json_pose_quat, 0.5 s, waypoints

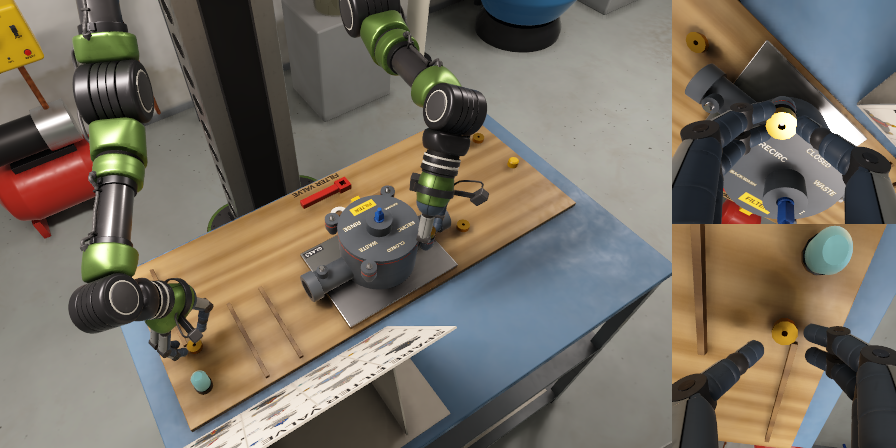R 560 -394 61, 0 0 -100, 31 -95 0, 35, tips 0 -26 145, 12 25 147, -12 26 147. L 653 65 153, 0 1 -100, 60 -80 -1, 17, tips 0 17 145, 12 -16 146, -12 -18 146. Base. Camera 1060 -338 903, -54 28 -79, 52 86 -5
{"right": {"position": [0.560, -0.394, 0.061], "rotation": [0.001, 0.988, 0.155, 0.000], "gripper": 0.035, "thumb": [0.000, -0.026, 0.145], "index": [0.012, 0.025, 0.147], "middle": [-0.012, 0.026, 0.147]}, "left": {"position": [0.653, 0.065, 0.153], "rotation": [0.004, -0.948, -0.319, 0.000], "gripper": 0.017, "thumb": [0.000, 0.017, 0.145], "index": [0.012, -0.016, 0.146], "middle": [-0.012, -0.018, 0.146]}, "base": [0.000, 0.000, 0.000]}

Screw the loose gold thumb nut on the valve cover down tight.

{"right": {"position": [0.559, -0.394, 0.061], "rotation": [-0.002, 0.988, 0.155, -0.003], "thumb": [0.000, -0.027, 0.145], "index": [0.012, 0.026, 0.147]}, "left": {"position": [0.651, 0.065, 0.153], "rotation": [0.003, -0.993, 0.115, 0.001], "gripper": 0.000, "thumb": [0.000, -0.009, 0.131], "index": [0.012, 0.003, 0.138], "middle": [-0.012, 0.006, 0.137]}}
